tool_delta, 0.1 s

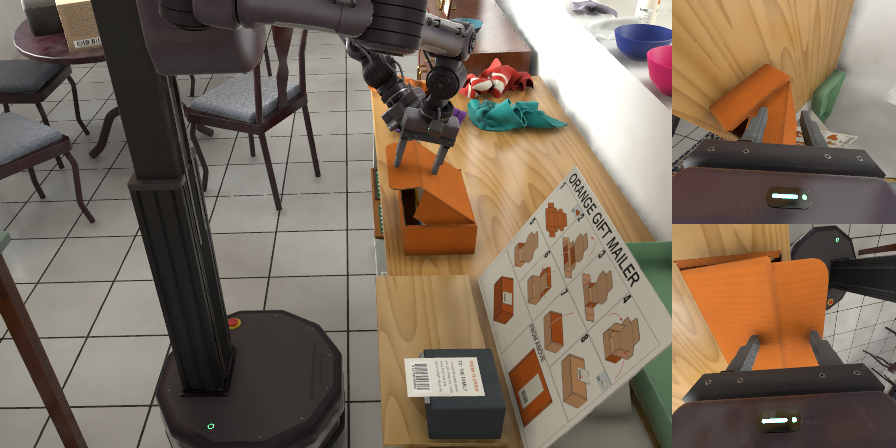R 147 656 1161, -24 97 10, -97 -24 4, 73. L 191 679 1308, 52 65 -55, 64 -73 -25, 47. Base. Camera 1560, -2 57 82, 100 4 0

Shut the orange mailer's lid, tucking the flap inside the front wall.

R500500501500500500499 L531530512523503524540 B500500500
